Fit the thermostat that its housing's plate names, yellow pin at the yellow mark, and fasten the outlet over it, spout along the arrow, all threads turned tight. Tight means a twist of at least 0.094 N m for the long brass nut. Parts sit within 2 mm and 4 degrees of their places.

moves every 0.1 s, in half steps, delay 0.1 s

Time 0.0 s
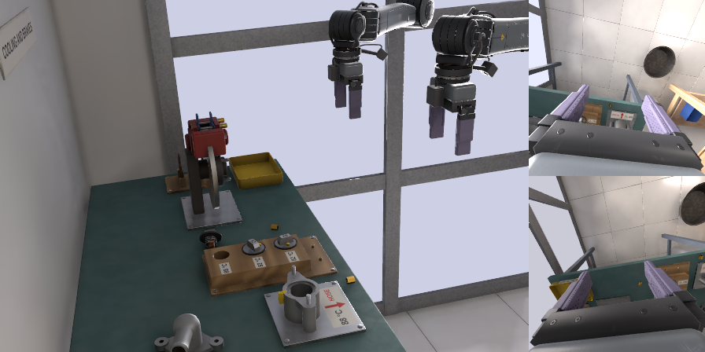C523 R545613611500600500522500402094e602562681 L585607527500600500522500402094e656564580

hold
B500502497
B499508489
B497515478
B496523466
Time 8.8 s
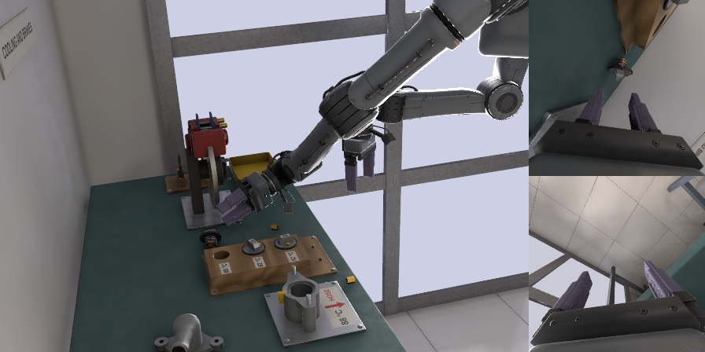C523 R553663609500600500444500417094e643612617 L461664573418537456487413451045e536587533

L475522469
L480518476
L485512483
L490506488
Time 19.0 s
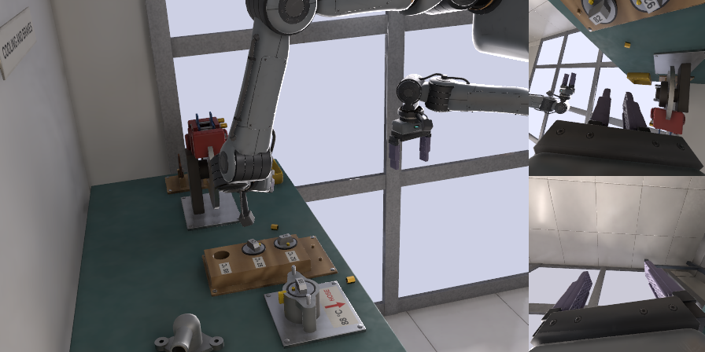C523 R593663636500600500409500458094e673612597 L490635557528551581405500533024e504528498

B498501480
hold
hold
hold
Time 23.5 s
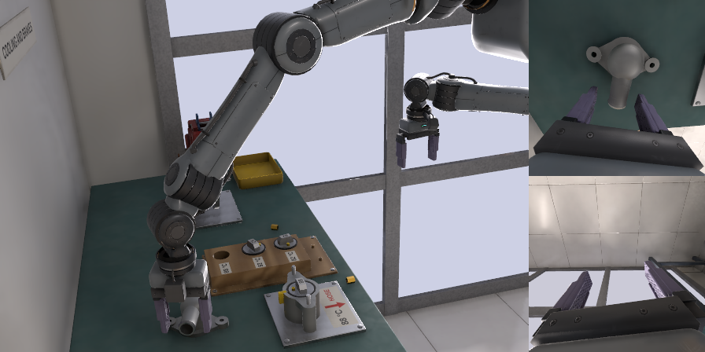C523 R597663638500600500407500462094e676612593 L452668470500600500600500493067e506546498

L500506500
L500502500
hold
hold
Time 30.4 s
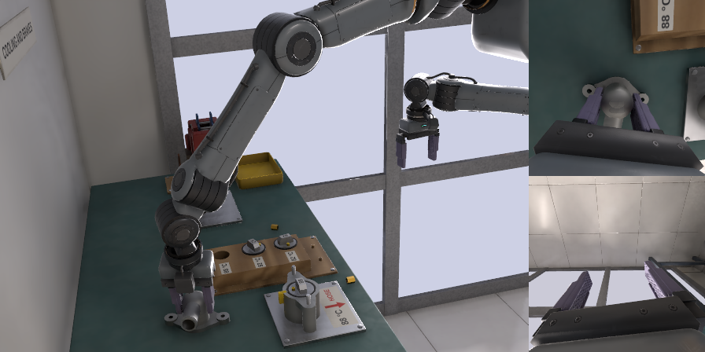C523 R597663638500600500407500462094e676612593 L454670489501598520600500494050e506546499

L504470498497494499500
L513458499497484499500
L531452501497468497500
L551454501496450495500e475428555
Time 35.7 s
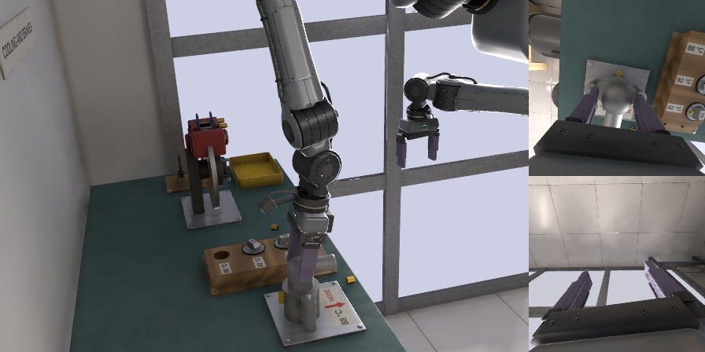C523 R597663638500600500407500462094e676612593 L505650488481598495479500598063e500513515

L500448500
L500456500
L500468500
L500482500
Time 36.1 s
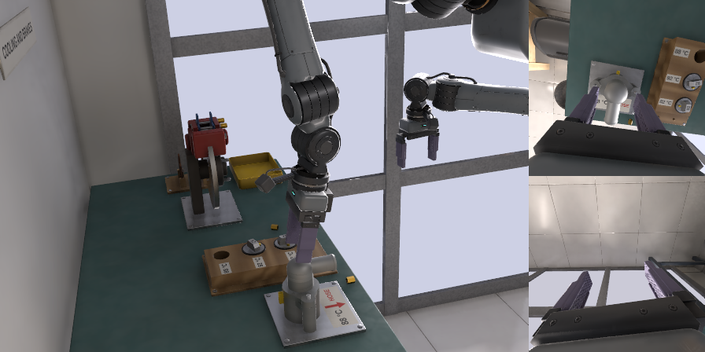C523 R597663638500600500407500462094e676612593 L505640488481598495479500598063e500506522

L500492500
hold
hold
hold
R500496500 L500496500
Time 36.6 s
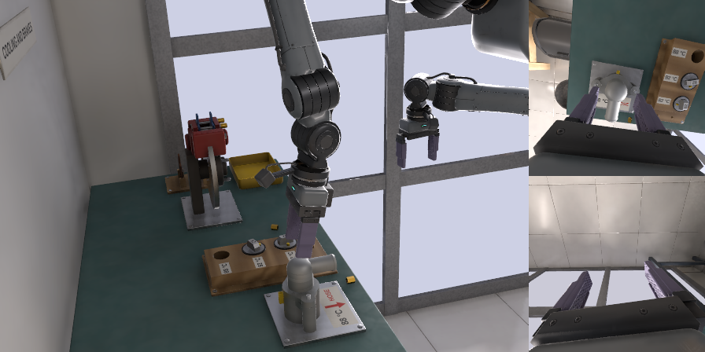C523 R597663638500600500407500462094e676612593 L505638488481598495479500598063e501504523

R500484500e500482500 L500484500e500484500
R500466500e500464500 L500468500e499466498
R498454501e500456500 L498456501e500456500
R500450500e500458500 L500450500e502452505
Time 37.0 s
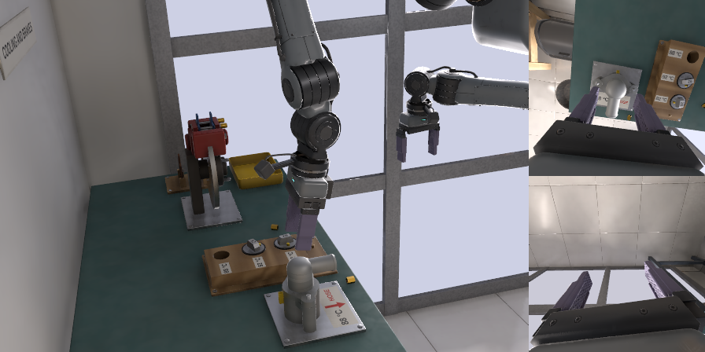C523 R597657638500600500407500462094e676608593 L505633488481598495479500598063e501500523

R500454500e500460500 L500452500e502454504
R500460500e500460500 L500458500e501458502
R500464500e500460500 L500464500e499464498
R500476500e502462499 L500476500e499474492
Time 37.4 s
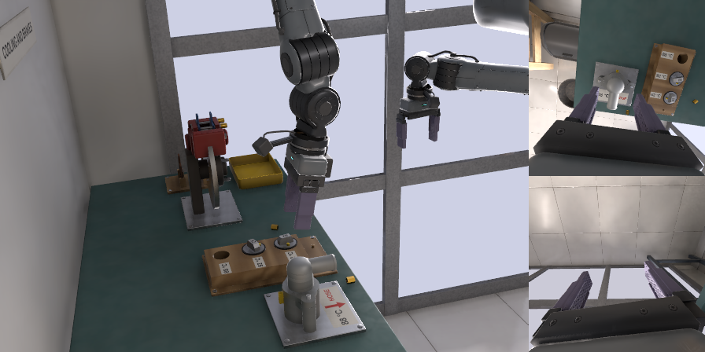C523 R597647638500600500407500462094e676599594 L505623488481598495479500598063e501490524

hold
hold
L500502500
R500498500
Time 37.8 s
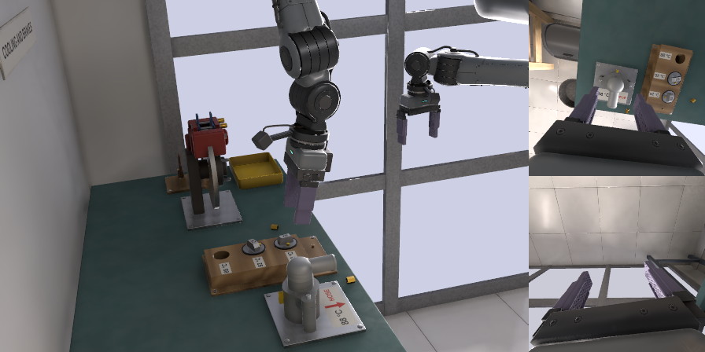C523 R597645638500600500407500462094e676594593 L506621488481598496479500598063e500487523

hold
L500500504
L498504514502502504500
L496512530503506507497
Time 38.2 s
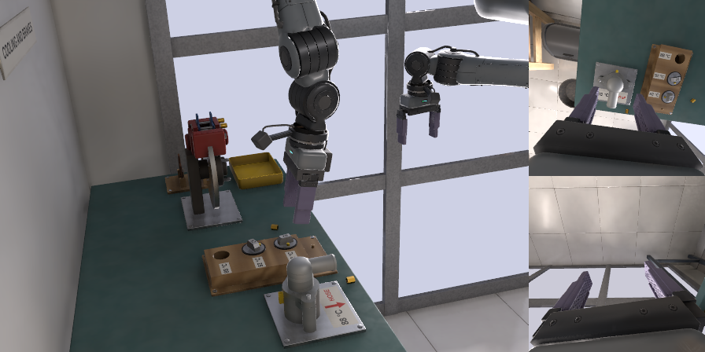C523 R597645638500600500407500462094e676594593 L505621489480598496479500598063e500487523

L495522553503510512500
L491530572504514518500
L488538591505516522500
L488542600506518524500
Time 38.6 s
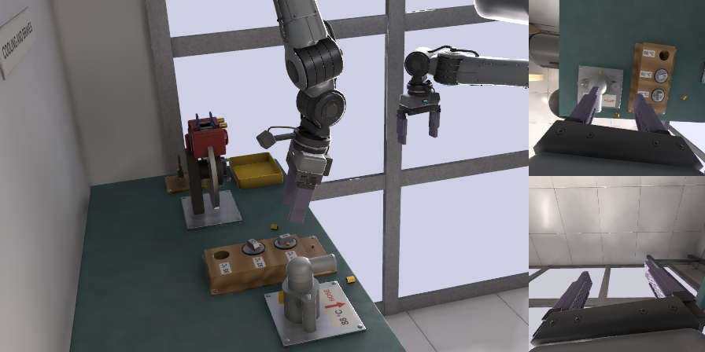C523 R597645638500600500407500462094e676594593 L503627502470595501488495599060e500489521

L488542604507518525496
L488540604505518526494
L488540604503518527500
L488540604503518527497
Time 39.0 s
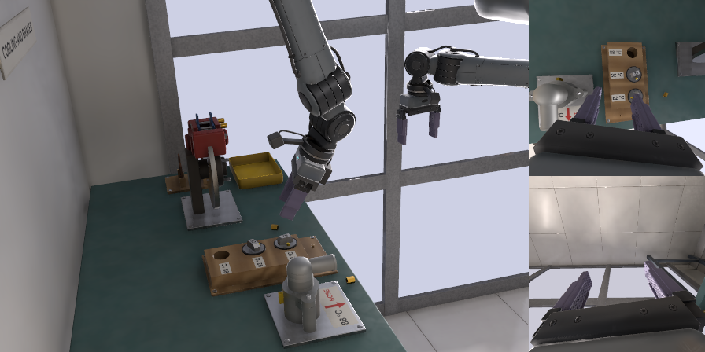C523 R597645638500600500407500462094e676594593 L501636525452587510503491600054e500502512

L487540602503516527500
L488540604502516528500
L490542603502516528500
L490540603502514528495
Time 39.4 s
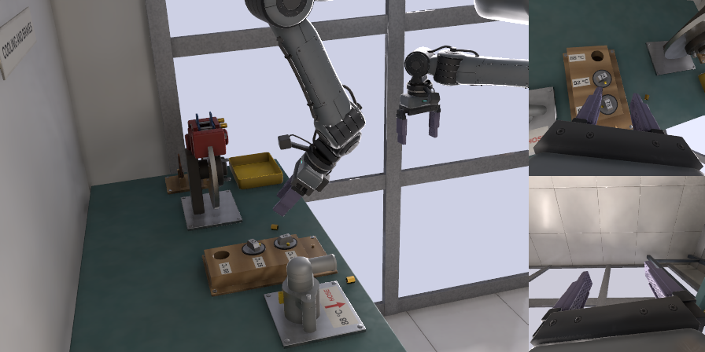C523 R597645638500600500407500462094e676594593 L498645548437576518518492598051e504526502

L489540602501514530500
L489540597500514529500
L492538585500512524500
L492534565500510520500
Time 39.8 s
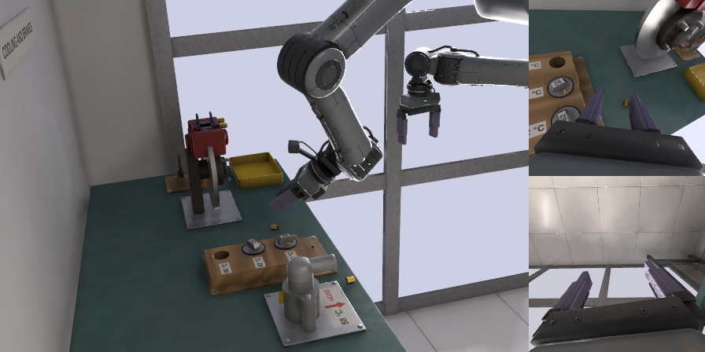C523 R597645638500600500407500462094e676594593 L495654570425562524529497596046e516557503

L495528542499506513500
L499522522499504507500
L500514509500502504500
L498508501
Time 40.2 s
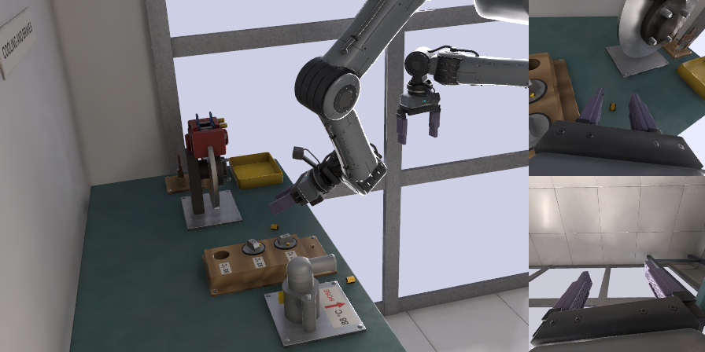C523 R597645638500600500407500462094e676594594 L495660578421555527533500595046e523569510

hold
hold
hold
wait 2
L500506500500500500495
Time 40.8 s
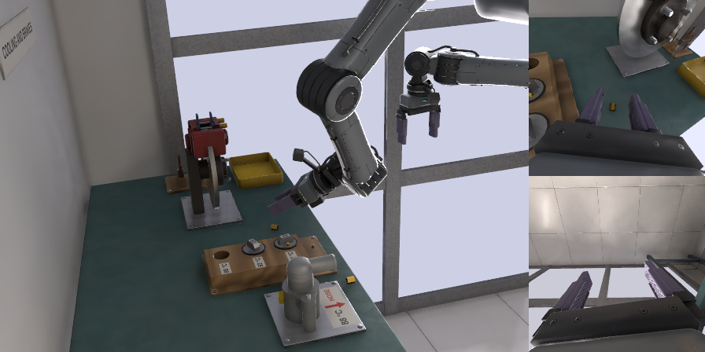C523 R597645638500600500407500462094e676594593 L494661578421554527533500595046e524570511

L497514499500502500488
L496526502
L494534501500502500481
L495538502
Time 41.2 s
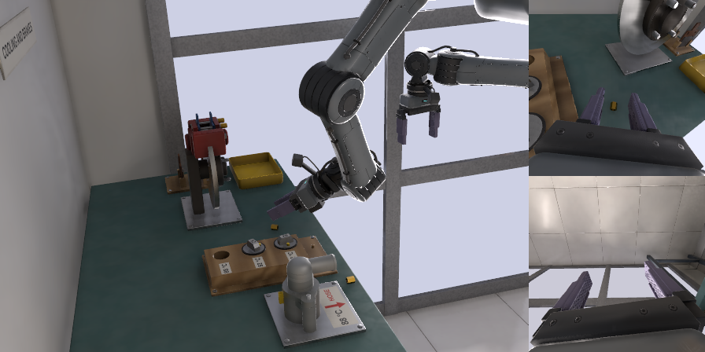C523 R597645638500600500407500462094e676594593 L494665578421554528533500594036e525572511

L494538501499500498496
L496530502
L496520502
L498514501
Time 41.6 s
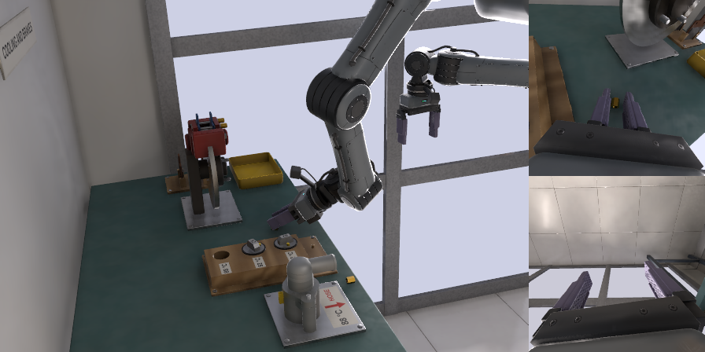C523 R597645638500600500407500462094e676594593 L492672579421555528534500594025e529575513

hold
hold
L500500500500500500483
hold
hold
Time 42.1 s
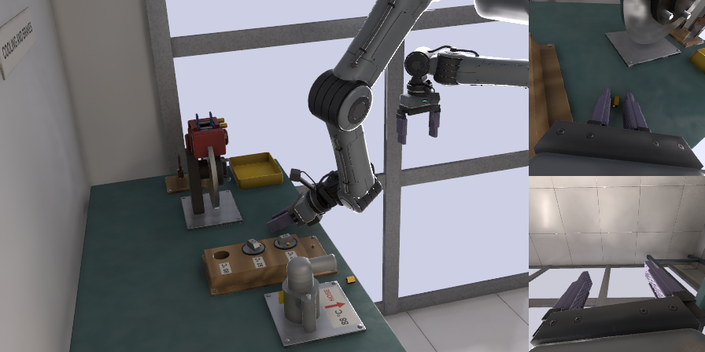C523 R597645638500600500407500462094e676594593 L492674578421555528534500594025e530576514

hold
hold
hold
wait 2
L498492501
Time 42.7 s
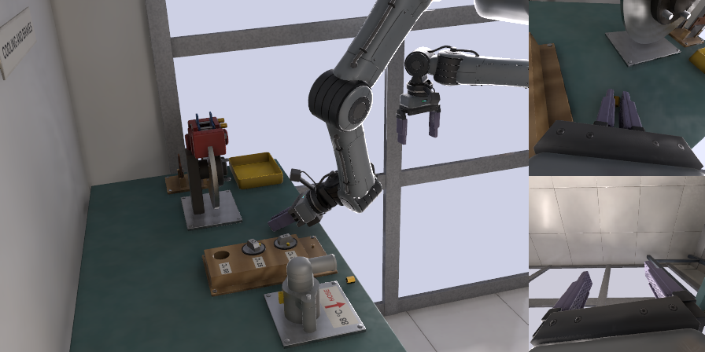C523 R597645638500600500407500462094e676594593 L492674579421555528534500594014e530576514

L500484500
L499472494501500497500
L502460484500500491500
L500450465503498481500
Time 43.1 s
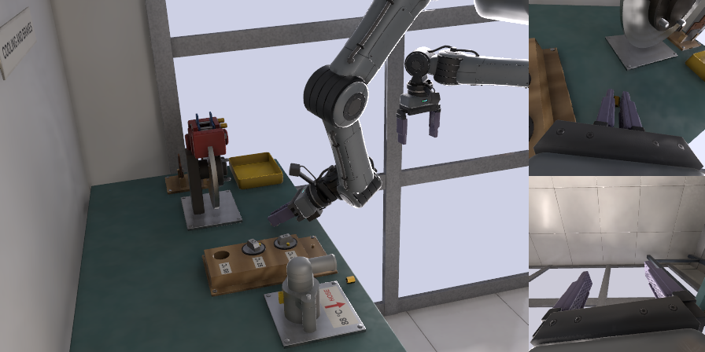C523 R597645638500600500407500462094e676594593 L493669578422556528534499594014e527574512

L499446450504496470500
L502450431505494458500
L507456418504492450500
L511468407502492442500
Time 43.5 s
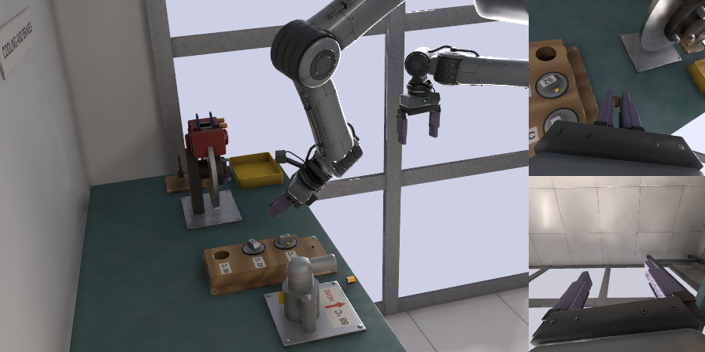C523 R597645638500600500407500462094e676594593 L493658565438573528529488595014e514551501

L513480398500488436500
L515494388497484431500
L515502383495484430500
L515500382493482431500
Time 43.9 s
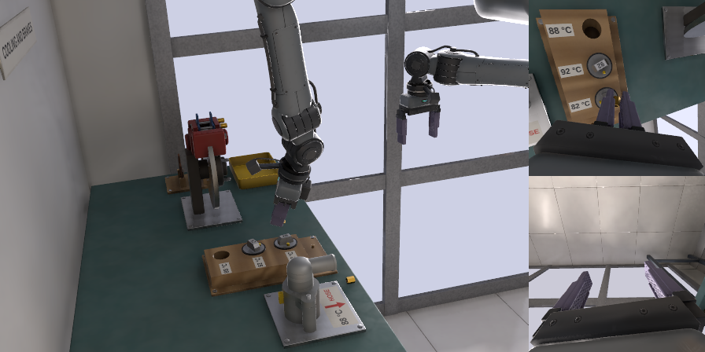C523 R597645638500600500407500462094e676594593 L496654543477594524511478597014e501517506

L513496382491482432500
L513490382487484433500
L514484386486484434500
L512486400485486443500
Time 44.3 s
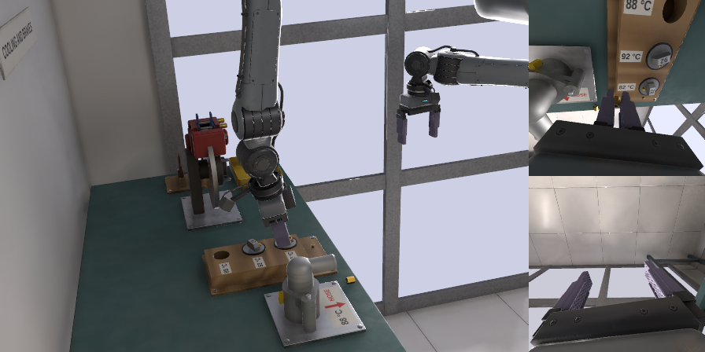C523 R597645638500600500407500462094e676594593 L499653517524596517489486598014e500510510

L509490419488490453500
L508496446491494467500
L506504469494496481500
L502508486496498491500
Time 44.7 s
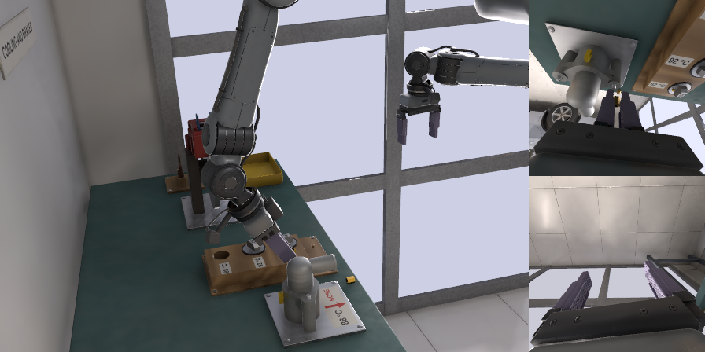C523 R597645638500600500407500462094e676594593 L501651501551585512479499598014e502518505

L501508497
L500504500500500500500
hold
hold
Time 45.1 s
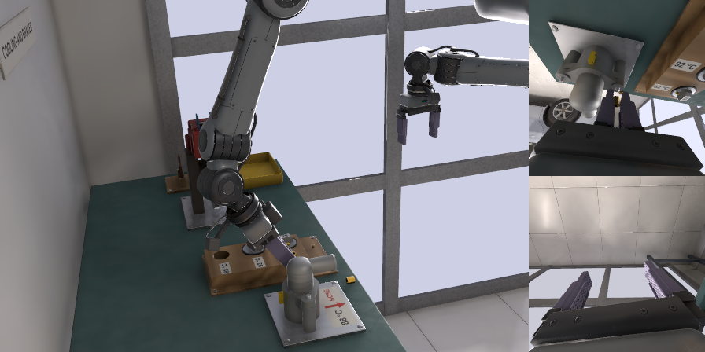C523 R597645638500600500407500462094e676594593 L501652500553584512478500598014e503522503

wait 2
L500504500
L500508500
L498512501
L496512502
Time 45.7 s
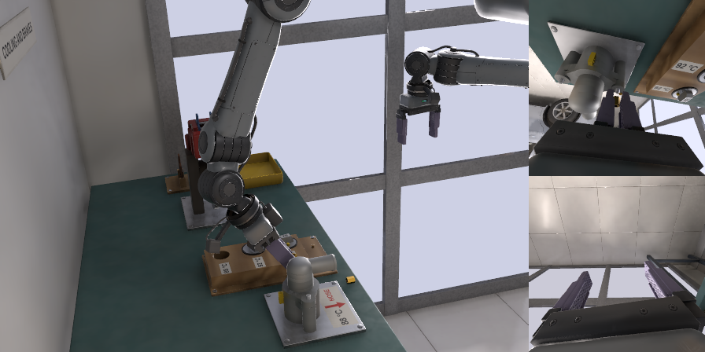C523 R597645638500600500407500462094e676594593 L502653500553584512478500598014e503523503

L498512501
L500510500
L500508500
L500506500
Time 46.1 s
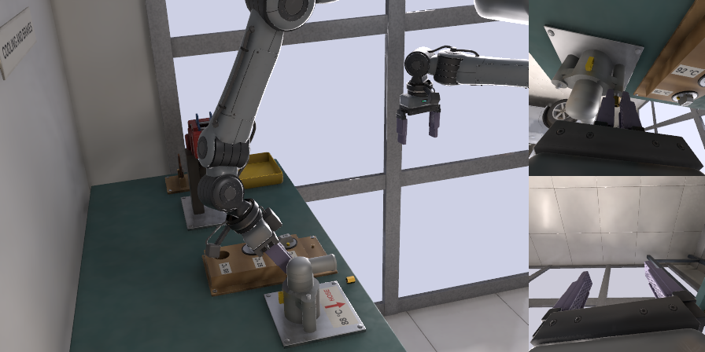C523 R597645638500600500407500462094e676594593 L501656500553584512478500598014e504527502

hold
hold
L500502500500500500510
L500502500500500500505
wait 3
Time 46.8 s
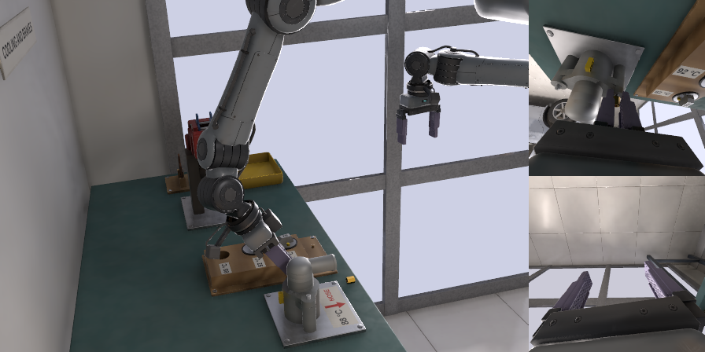C523 R597645638500600500407500462094e676594593 L501656500554584512478500598019e504528502

hold
L498496501
L500490500
L500482500496494502500
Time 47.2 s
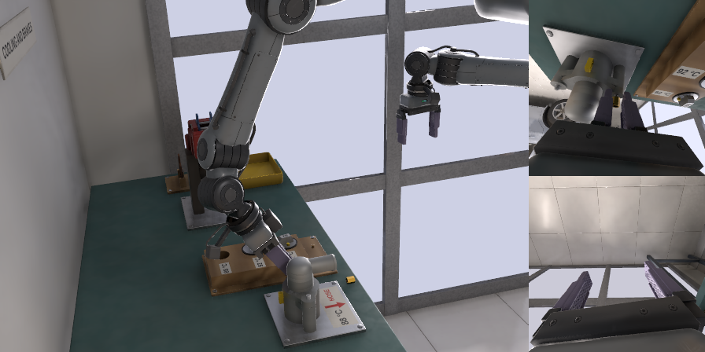C523 R597645638500600500407500462094e676594593 L501656500554584512478500598019e504528502

L499476498490484502500
L500478500479468503500
L503486501466446507500
L503494503458426508500
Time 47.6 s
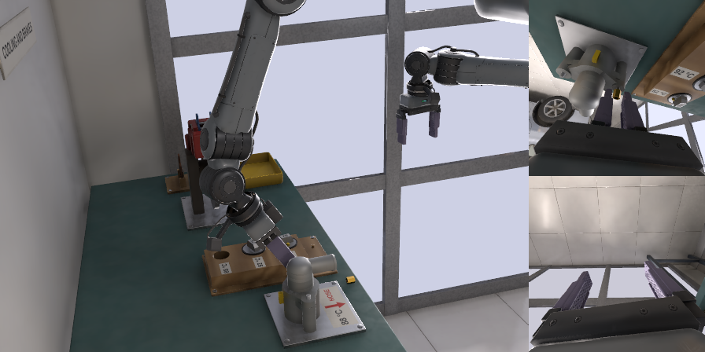C523 R597645638500600500407500462094e676594593 L501652500551585511465508593019e502520504

L503498501454414510500
L503500501456410513500
L503500501460408514500
L502500499464404512500
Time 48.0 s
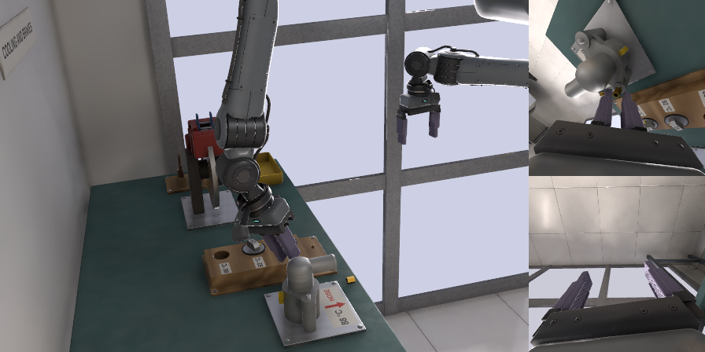C523 R597645638500600500407500462094e676594593 L502651501537593508418528550019e500512508

L502500499466404513500
L503500501470404516500
L503500501474402516500
L503500501479402516500
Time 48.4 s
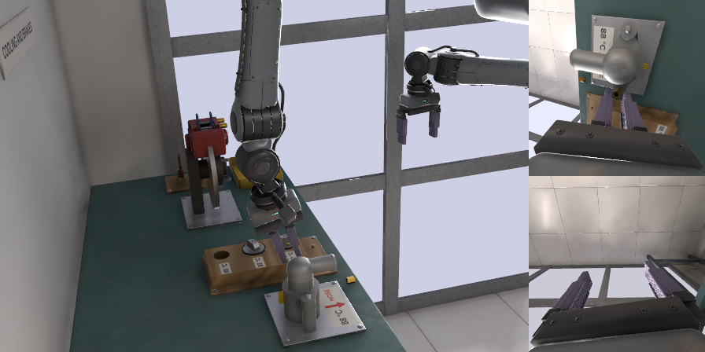C523 R597645638500600500407500462094e676594593 L502651501521598505406522474019e500508510

L502500499482402519500
L502502499488410517500
L502506499493424514500
L502510499496448511500
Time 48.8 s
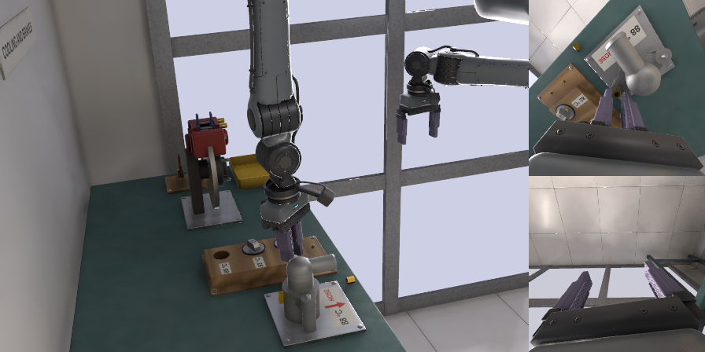C523 R597645638500600500407500462094e676594593 L503651501505600502446504416019e500506509

L501516502498472505500
L501516502
L500512500500498500500
L499506498500500500489
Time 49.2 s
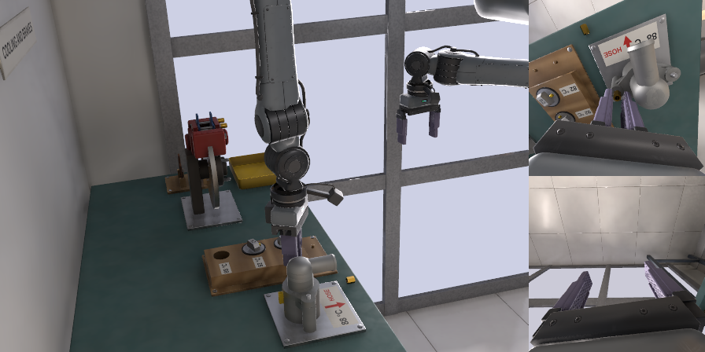C523 R597645638500600500407500462094e676594593 L503654501500600500470500405019e501509508

L500502500
hold
hold
hold
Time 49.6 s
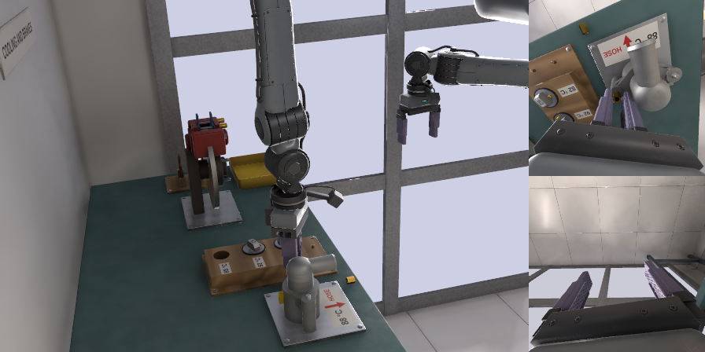C523 R597645638500600500407500462094e676594593 L503655501500600500470500405016e501510507

hold
hold
L500500500500500500495
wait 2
L500500500500520500500
L500500500500546500500
L500500500500574500500
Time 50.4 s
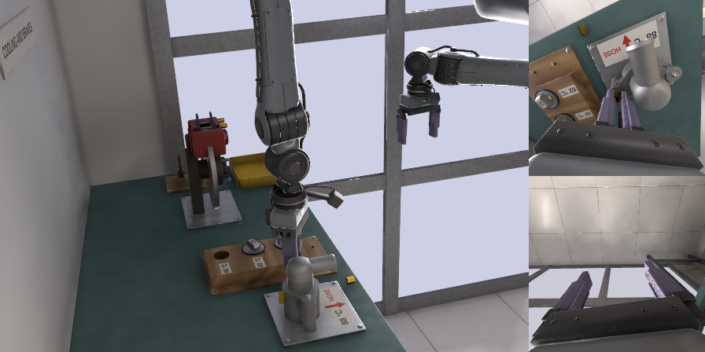C523 R597645638500600500407500462094e676594593 L503655501500600500464500407012e501510507

L500502500500596500500
L500502500500606500500
L500502500500608500500
L500502500500608500500
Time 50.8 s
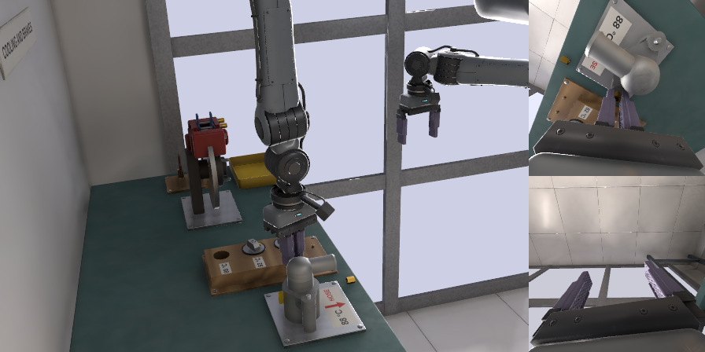C523 R597645638500600500407500462094e676594593 L503655501500600500414500450012e500510508

L499502498500608500500
L499502498500608500500
L499502498500608500500
L497502499500608500500
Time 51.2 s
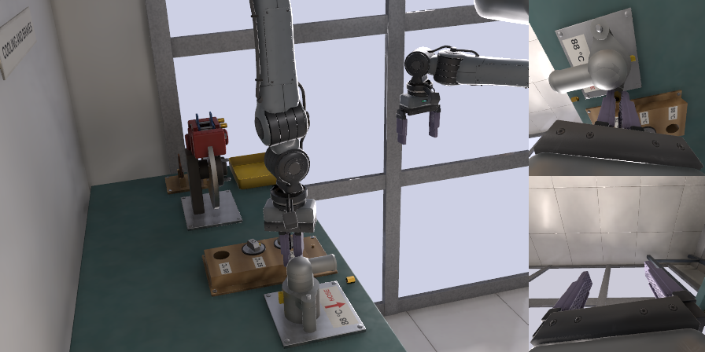C523 R597645638500600500407500462094e676594593 L503655501500600500405500530012e500510508

L497502499500608500500
L497502499501608502500
L497502499501608502500
L497502499500608500500
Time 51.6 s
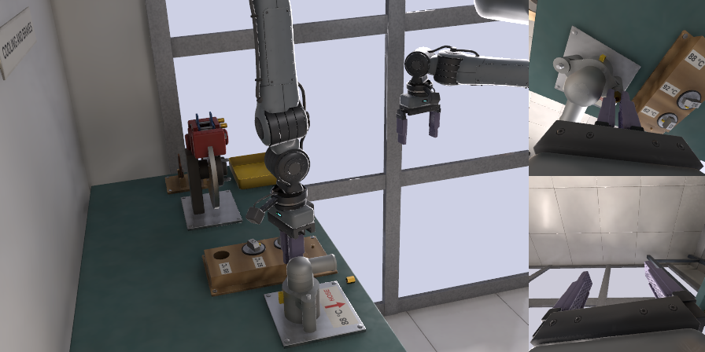C523 R597645638500600500407500462094e676594593 L503655501500600500458500591012e500510509

L497502499500608500500
L498502501500608500500
L498502501500608500500
L498502501500608500500
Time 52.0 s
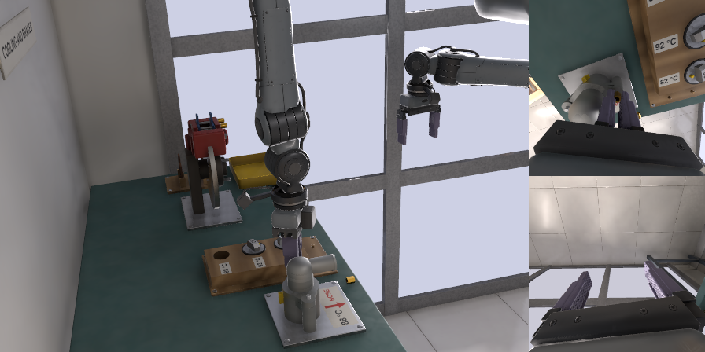C523 R597645638500600500407500462094e676594593 L503655501501600500538500592012e500510509

L498502501500608500500
L498502501500608500500
L498502501500610500500
L498502501500610500500e495502509
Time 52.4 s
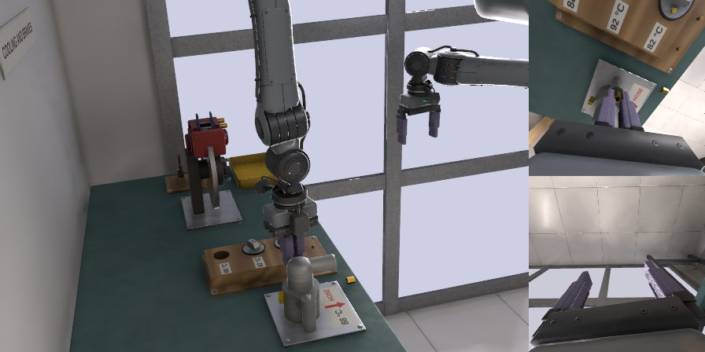C523 R597645638500600500407500462094e676594593 L503655500500600499594500534012e500510510

L498502501500604500500
L498502501500582500500
L499502503500556500510
L499500503500530500506
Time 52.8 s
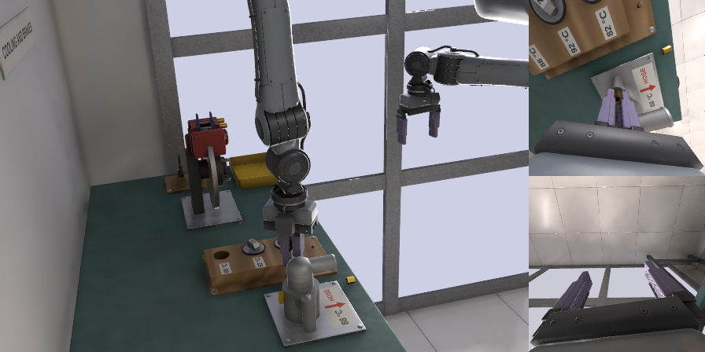C523 R597645638500600500407500462094e676595593 L503655500500600500592500461012e499510511

hold
hold
hold
hold
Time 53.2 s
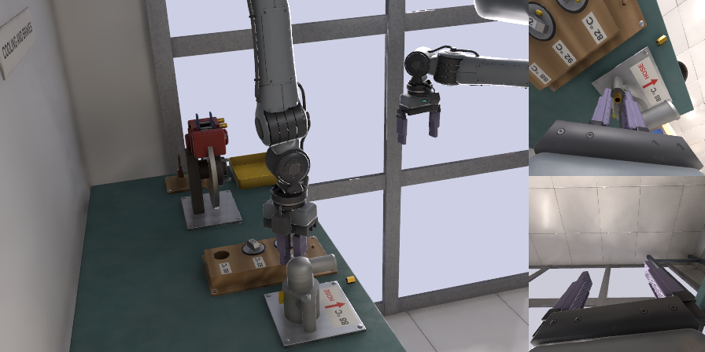C523 R597645638500600500407500462094e676595593 L503655501500600500586500449022e499510511

hold
hold
L499494498500478500500
L501490497500452500500
L500494500500422500500
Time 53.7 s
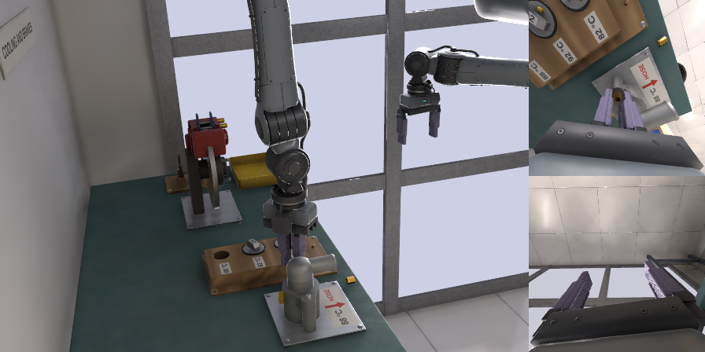C523 R597645638500600500407500462094e676595593 L503655501500600500589500455018e499510512

L501498502500398500500
L500500500500388500500
L500500500500386500500
L500500500500386500500
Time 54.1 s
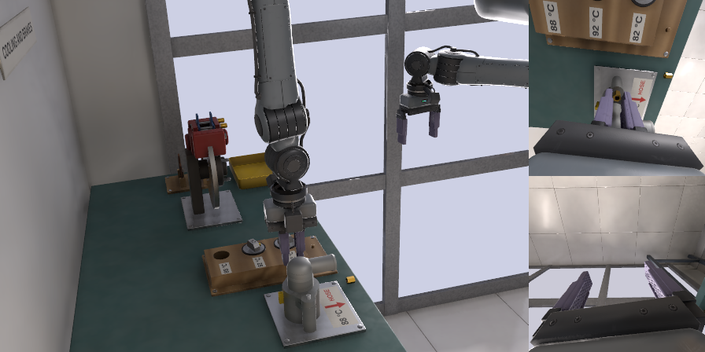C523 R597645638500600500407500462094e676595593 L503654501500600499597500525018e499509511

L500500500500386500500
L500500500501386502500
L500500500500386500500
L500500500500384500500
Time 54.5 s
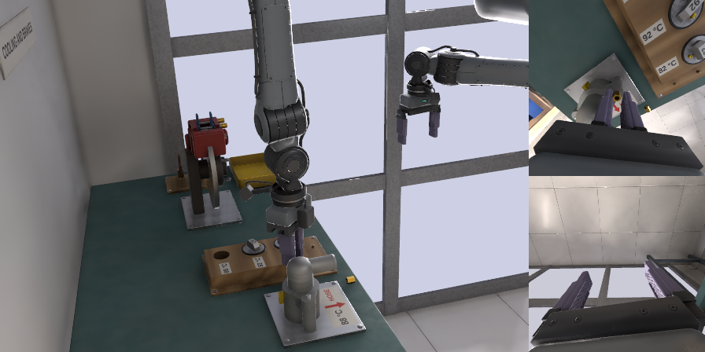C523 R597645638500600500407500462094e676595593 L503654501500600500543500590018e500509510

L500500500500384500500
L500500500500386500500
L500500500500386500500
L500500500500386500500
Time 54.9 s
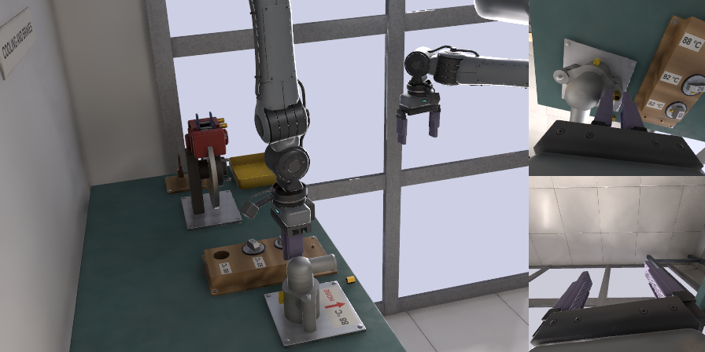C523 R597645638500600500407500462094e676595593 L503654501500600500458500591018e500509509

L500500500500386500500
L500500500500386500500
L500500500500384500500
L500500500500384500500
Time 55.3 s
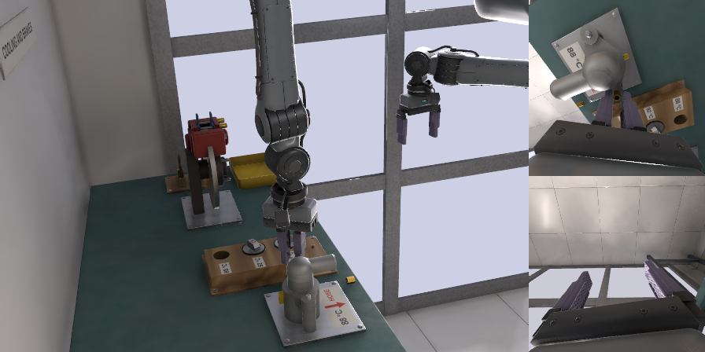C523 R597645638500600500407500462094e676595593 L503654501500600501403500525018e500509508

L500500500500386500500
L500500500499386498500
L500500500500386500500
L498500501500386500500
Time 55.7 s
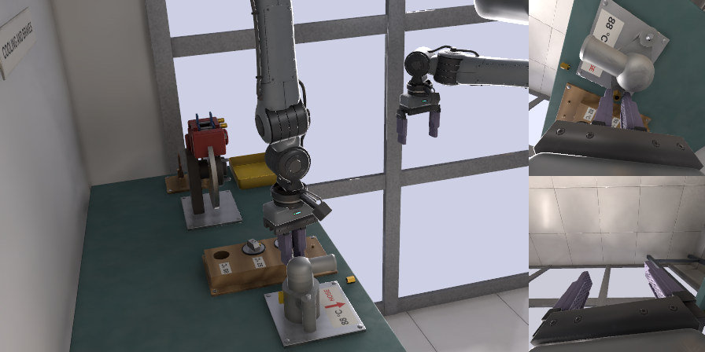C523 R597645638500600500407500462094e676595593 L503654501500600500419500441018e501509507

L500500500500390500500
L500506500500412500500
L500510500500440500489
L502508499500468500500
